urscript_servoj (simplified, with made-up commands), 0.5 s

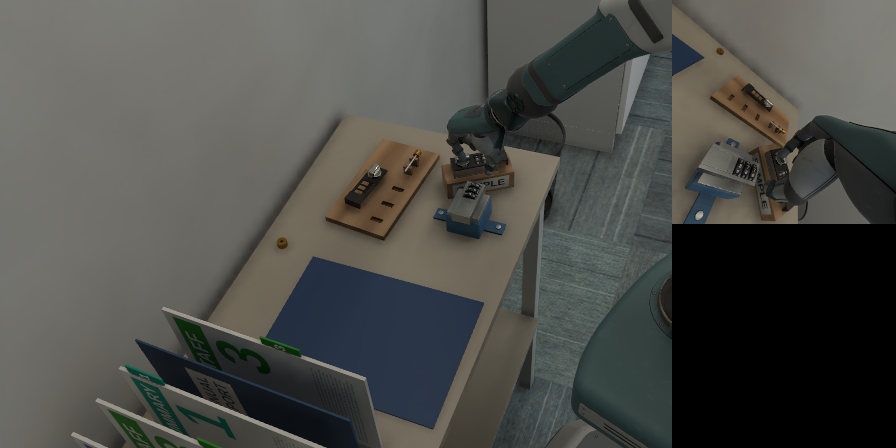R joints 9 4 137 1 -10, 483 -57 97, 0 -11 -99, 100 -1 1, 24, tips 15 20 124, 16 74 126, 6 44 74. Torso joints 518. Base. Camera -109 666 1008, 55 -39 -74, -70 -69 -16
servoj([0.1553, 0.0660, 2.3956, 0.0205, -0.1765])
rq_move(192)
set_thumb([0.015, 0.020, 0.124])
set_index([0.016, 0.074, 0.126])
set_middle([0.006, 0.044, 0.074])
set_torso([0.518])
set_base([0.000, 0.000, 0.0000])

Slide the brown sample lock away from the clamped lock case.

servoj([0.2191, 0.0888, 2.3945, -0.0268, 0.1353])
set_middle([0.007, 0.044, 0.074])
set_base([0.000, 0.000, -0.0001])
